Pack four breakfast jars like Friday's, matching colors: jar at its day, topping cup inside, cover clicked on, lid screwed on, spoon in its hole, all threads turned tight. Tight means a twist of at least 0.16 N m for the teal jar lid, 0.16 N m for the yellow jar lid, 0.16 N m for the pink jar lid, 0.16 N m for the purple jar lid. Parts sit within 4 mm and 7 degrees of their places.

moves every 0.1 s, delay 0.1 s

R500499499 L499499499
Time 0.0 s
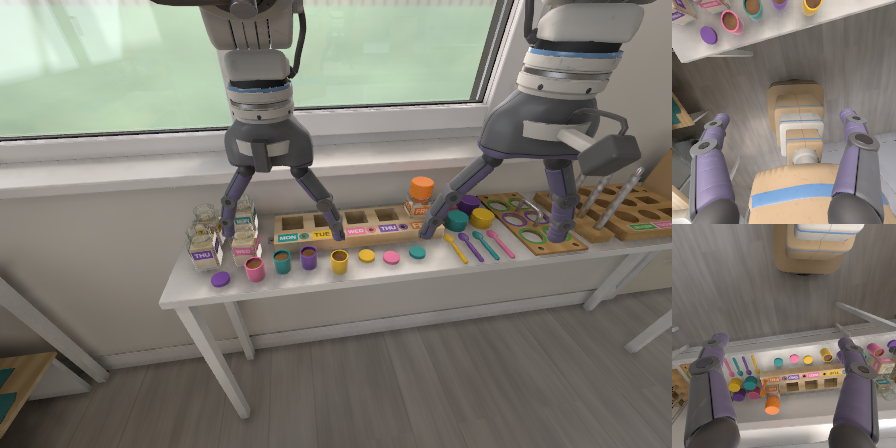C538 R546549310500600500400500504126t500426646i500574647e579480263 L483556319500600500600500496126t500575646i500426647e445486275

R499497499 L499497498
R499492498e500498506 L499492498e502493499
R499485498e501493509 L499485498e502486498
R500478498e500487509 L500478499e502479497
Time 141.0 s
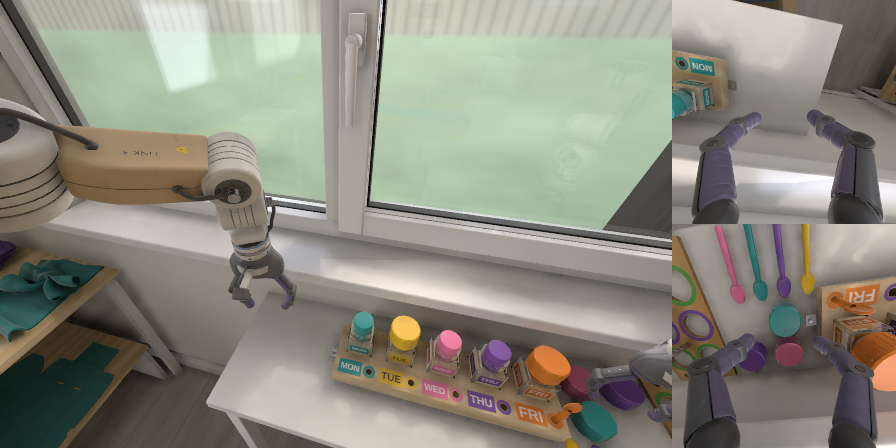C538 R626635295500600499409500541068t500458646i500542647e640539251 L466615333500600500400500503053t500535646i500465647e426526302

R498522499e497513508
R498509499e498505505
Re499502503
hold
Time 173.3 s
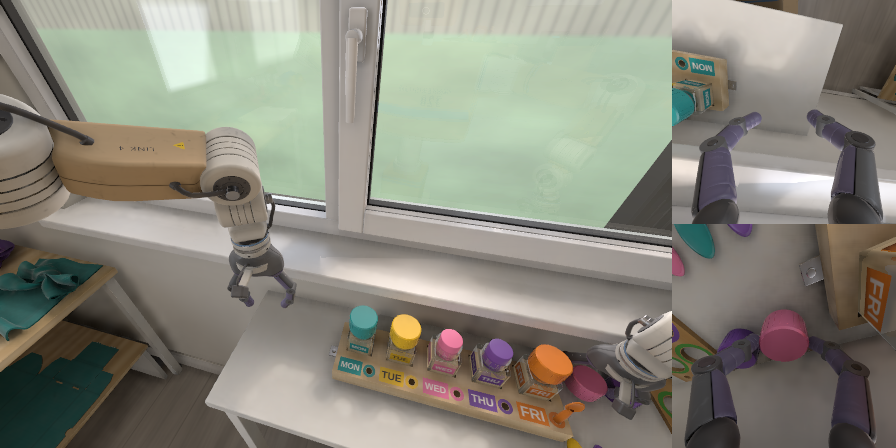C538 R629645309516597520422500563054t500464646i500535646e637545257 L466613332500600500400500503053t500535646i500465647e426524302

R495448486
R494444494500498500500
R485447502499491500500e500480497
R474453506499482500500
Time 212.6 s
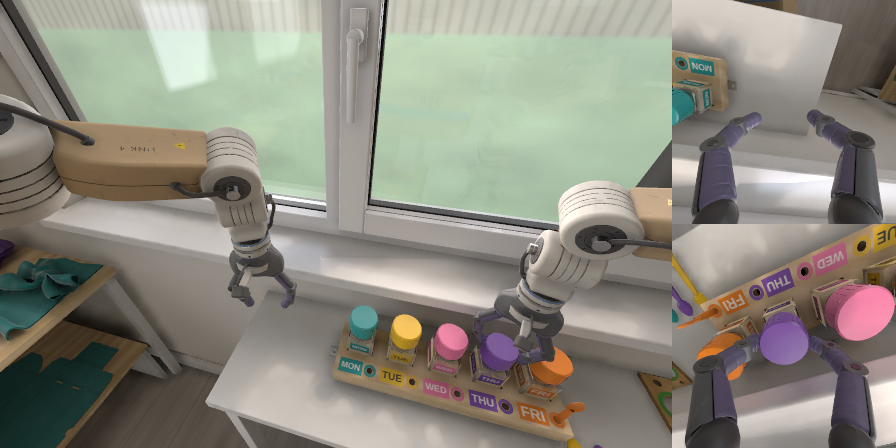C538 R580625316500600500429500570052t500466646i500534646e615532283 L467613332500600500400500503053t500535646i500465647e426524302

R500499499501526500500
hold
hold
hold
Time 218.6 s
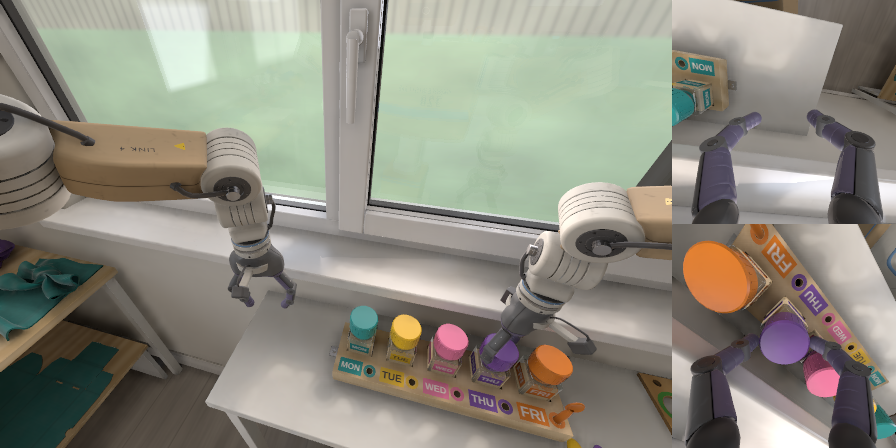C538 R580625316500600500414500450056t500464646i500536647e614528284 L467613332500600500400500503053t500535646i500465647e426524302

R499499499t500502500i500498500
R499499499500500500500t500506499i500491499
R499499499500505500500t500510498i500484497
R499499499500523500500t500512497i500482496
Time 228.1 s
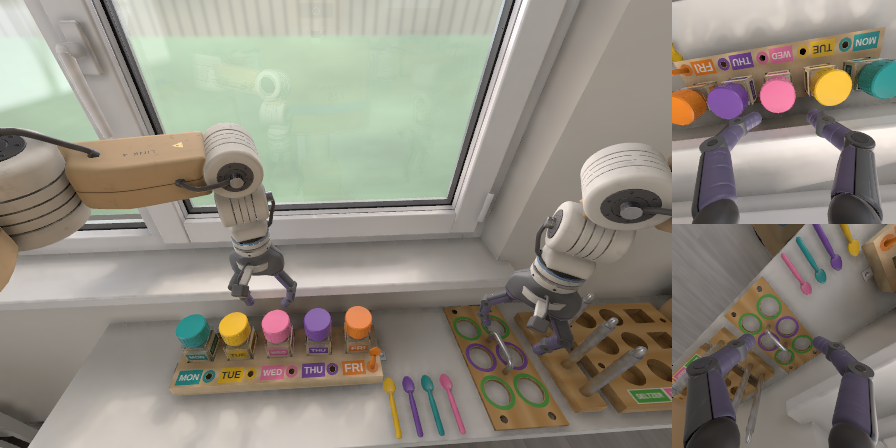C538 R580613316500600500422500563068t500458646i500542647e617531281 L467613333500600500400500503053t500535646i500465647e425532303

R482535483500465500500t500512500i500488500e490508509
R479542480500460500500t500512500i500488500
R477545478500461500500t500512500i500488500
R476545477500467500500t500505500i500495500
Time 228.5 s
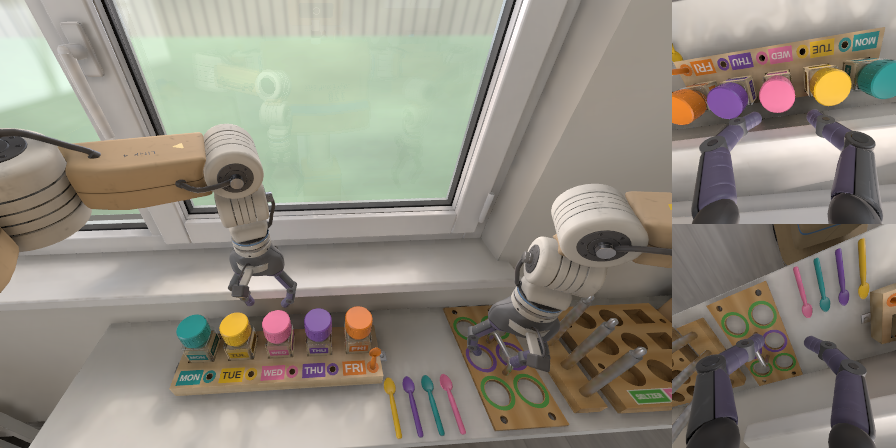C538 R574626310500600500403500525043t500470646i500530647e615535284 L467613333500600500400500503053t500535646i500465647e425532303

R477542478500479500500t500506499i500490498
R479537480500490500500t500504500i500495500
R485527486t500506499i500491498
R492518492t500513495i500481493
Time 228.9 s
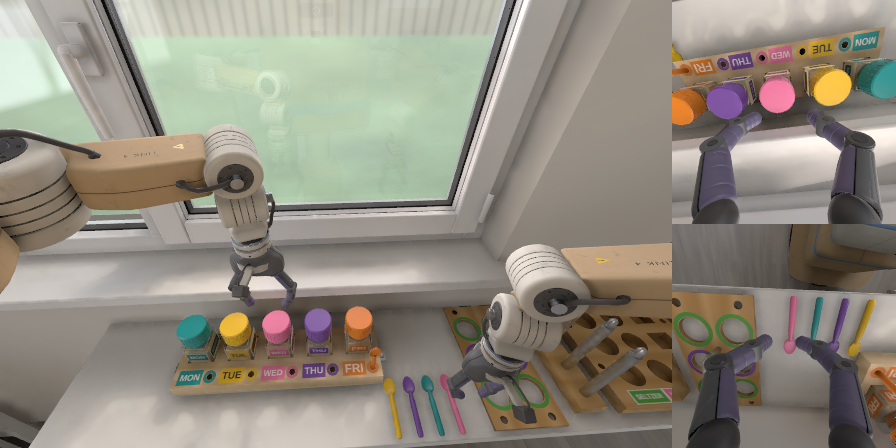C538 R565644302501600499400501493024t500479645i500520646e608546289 L467613333500600500400500504053t500535646i500465647e425532303

R497508497t500504499i500494499
R499502498t500496502i500506503
hold
Ri500507502
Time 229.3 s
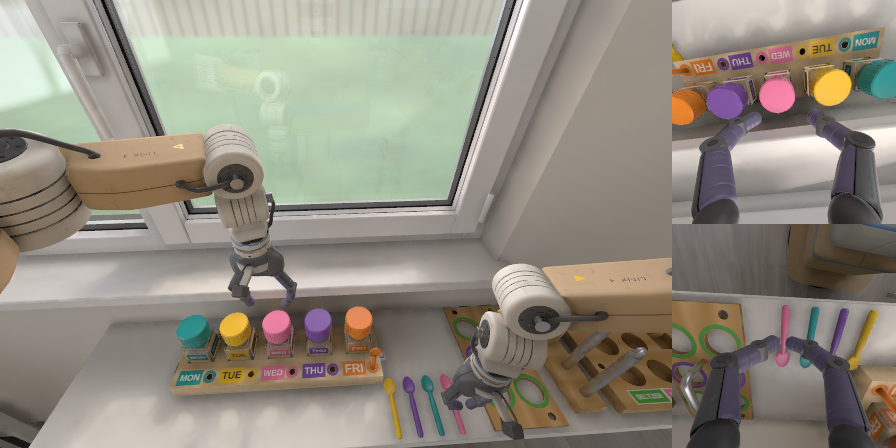C538 R563649300501600500400501492010t500485644i500512644e606551289 L467613333500600500400500504053t500535646i500465647e425532303

hold
hold
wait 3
R501498499
hold
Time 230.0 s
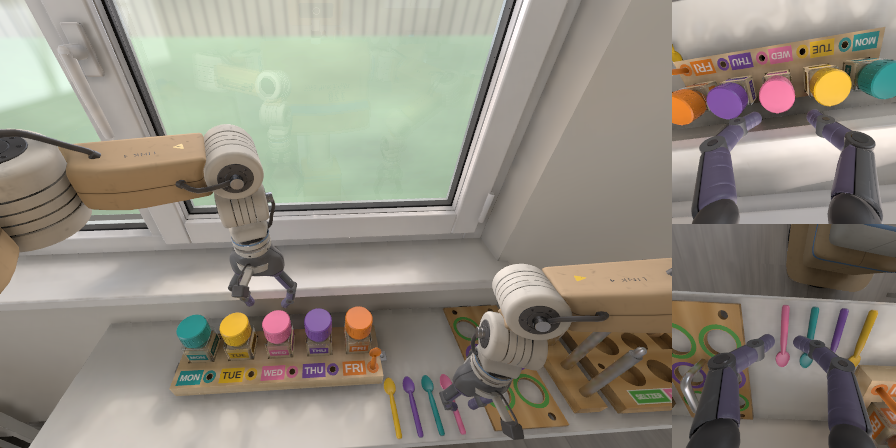C538 R563649300501600500400500493021t500481646i500519646e606550289 L467613333500600500400500503053t500535646i500465647e425532303

R500499499
hold
hold
R499505499
R499512499501501501500
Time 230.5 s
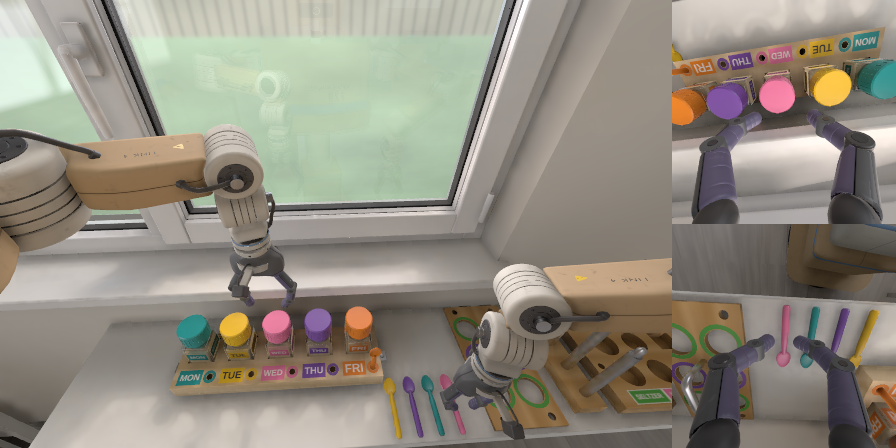C538 R563649300501600500400500493021t500481646i500519646e606551289 L467613333500600500400500503053t500535646i500465647e425532303

R499518498e495511501
R500519498
R499516499500500500500
R499510499
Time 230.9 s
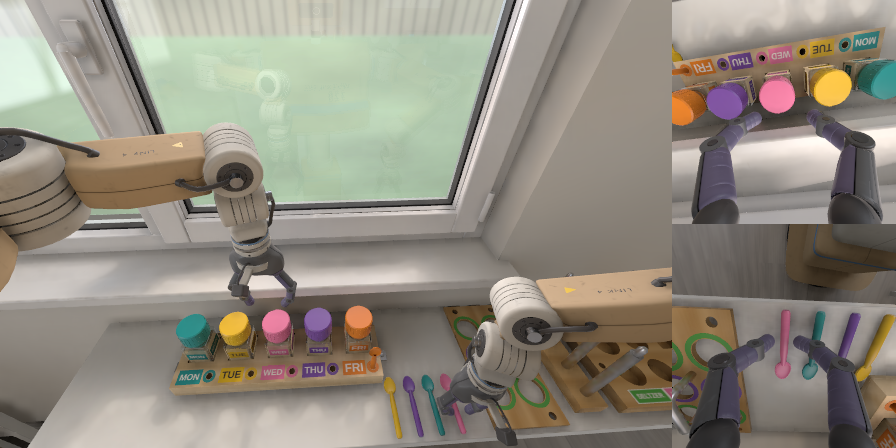C538 R563656300500600500400500493021t500481646i500519646e605554289 L467613333500600500400500503053t500535646i500465647e425532303

R500504499
hold
R500499499
hold
Rt500505500i500495500
hold
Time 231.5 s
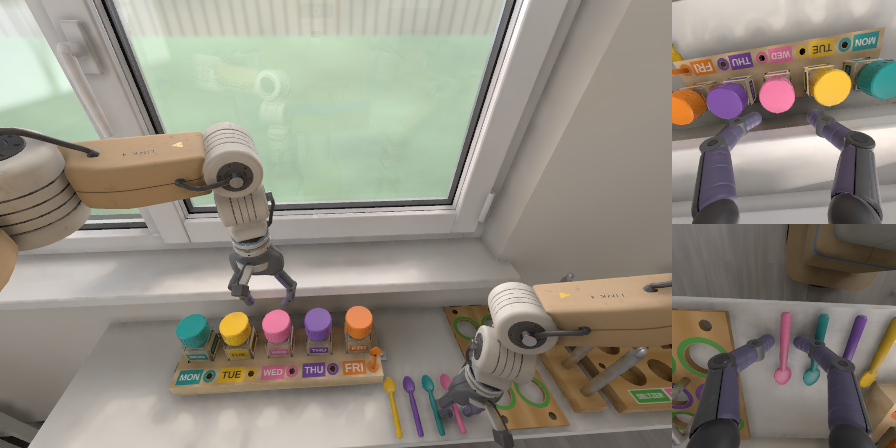C538 R563658300500600500400500493021t500481646i500519646e605556289 L467613333500600500400500503053t500535646i500465647e425532303

Rt500505500
Rt500505500i500495500
Rt500505500i500495500
Rt500505500i500495500
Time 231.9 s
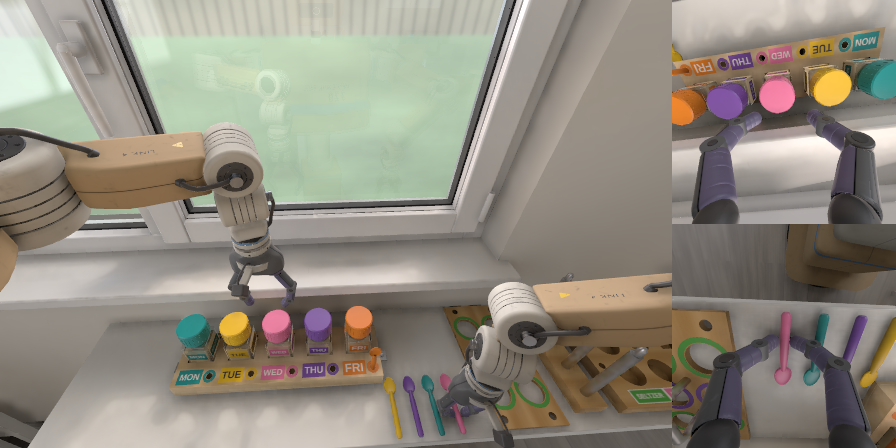C538 R563658300500600500400500494011t500487646i500514646e605556289 L467613333500600500400500503053t500535646i500465647e425532303

Rt500502499i500497499
R499500499t500506497i500490496
Rt500510495i500484492
Rt500511495i500483492
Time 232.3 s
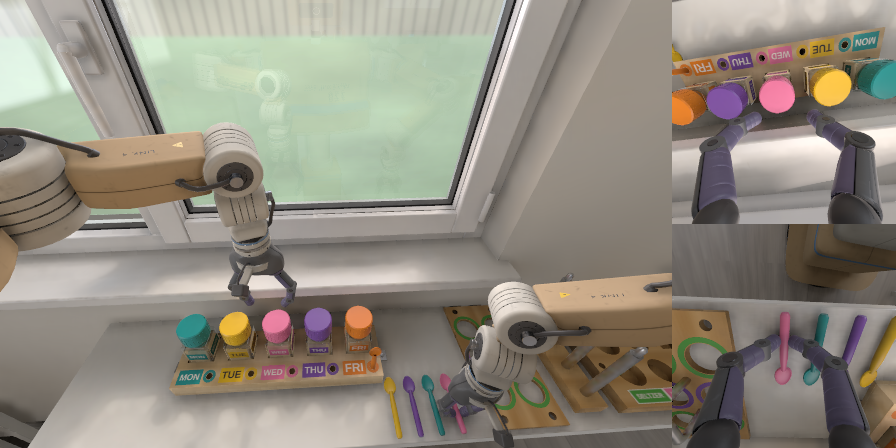C538 R563658300500600500400500493007t500489646i500512647e605556289 L467613333500600500400500503053t500535646i500465647e425532303

Rt500512495i500483492
R499497499t500510495i500485493 L501499498499499499500t500495500i500505500
R497488499t500509497i500487495 L510500493494493492500t500496499i500506499e497500500
R493476500t500508497i500489495 L522501488487487483500t500496500i500504500e494499499
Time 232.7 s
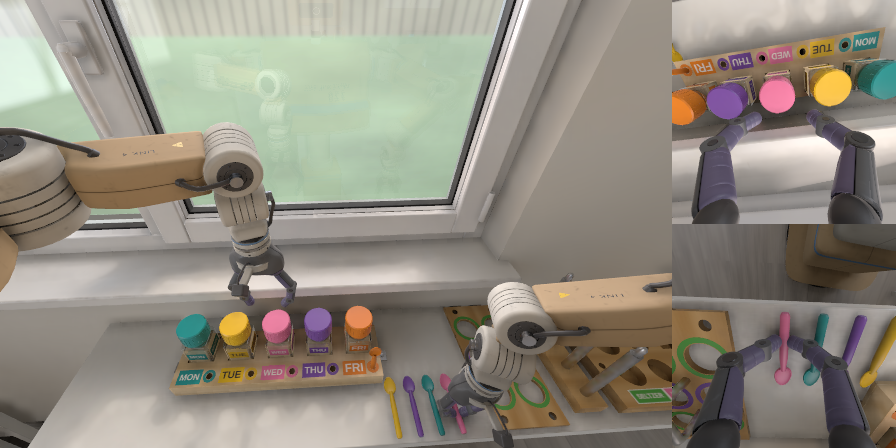C538 R563658300500600500400500493005t500489646i500511646e605556289 L467613333500600500400500503051t500534646i500466647e425532303

R482463501t500507497i500490496 L533502483479481476500t500497499i500505499e490508501
R472457502t500506497 L539503480474477473500t500501500i500500501e490525500
R464453504501498500500i500491496 L542503479469476472500t500500501i500499500e494538502
R462456503503495501500t500506498i500491497 L538504480469479475500e499542500
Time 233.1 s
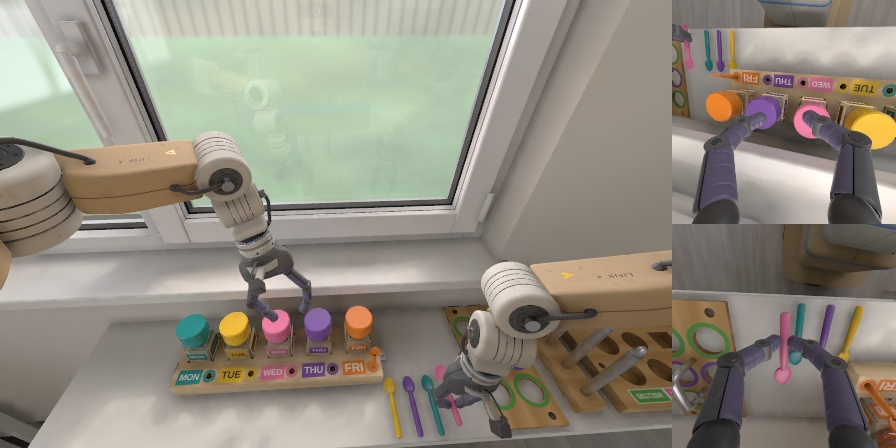C538 R556646301499600501400499494005t500489646i500511646e601548292 L480614326531592478407526475042t500530645i500472646e421536303

R457461503506488504500i500492497 L531503484474485480500t500499500
R454468503510481507500 L521501488482490487500
R450477504516473508500 L511499493491495493500
R447484503521468509500
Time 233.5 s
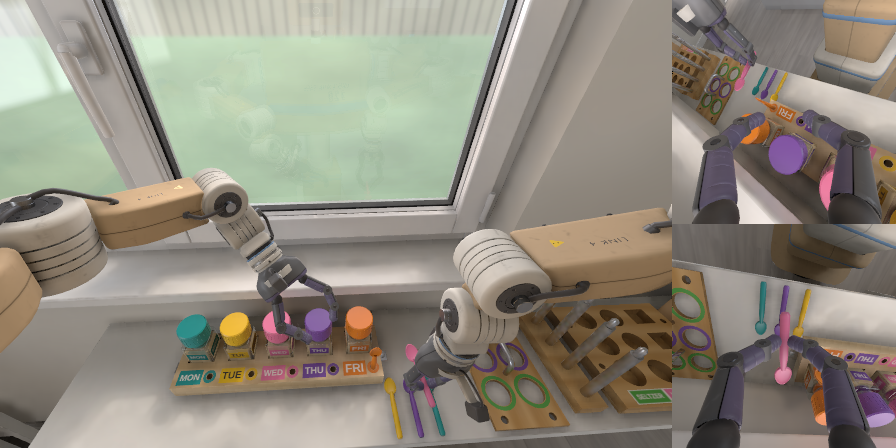C538 R540630303494599508403496478006t500489646i500511646e592539296 L494615320561568460424535445044t500530646i500470646e422550303

R448490503524466507500t500505498
R452493503524468506500e479506504 L500499498
R464496502520476504500i500492497
R478497501514485502500
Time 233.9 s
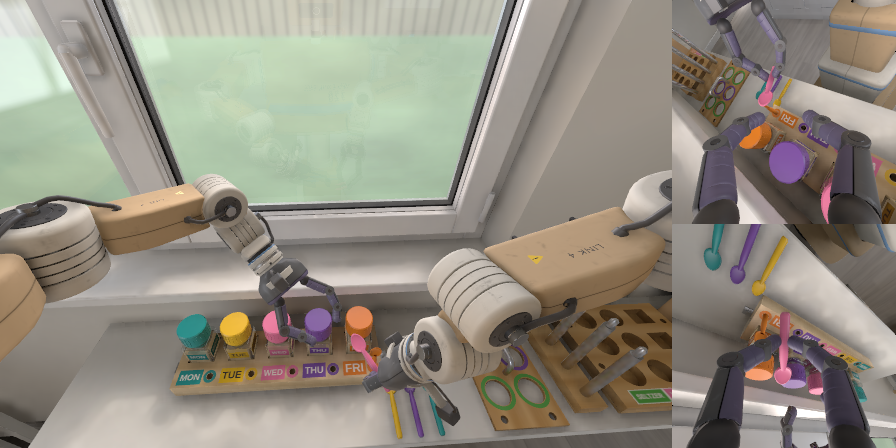C538 R518625305475592531423500437006t500489646i500511646e582539298 L495615320563566459426535443044t500530646i500470646e422551303

R490498499507493501500
hold
R500499499
hold
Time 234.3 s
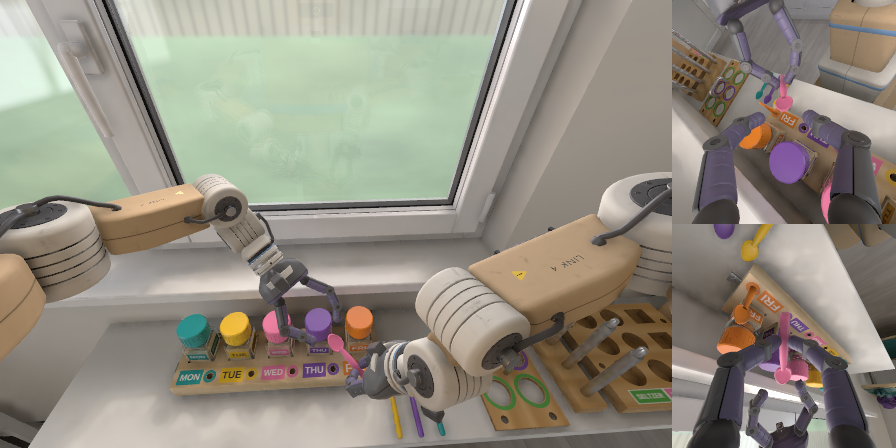C538 R512625305468587538432508427006t500489646i500511646e579540298 L495615320563566459426535443044t500530646i500470646e422551303

hold
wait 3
R501499498 L501499497
hold
hold
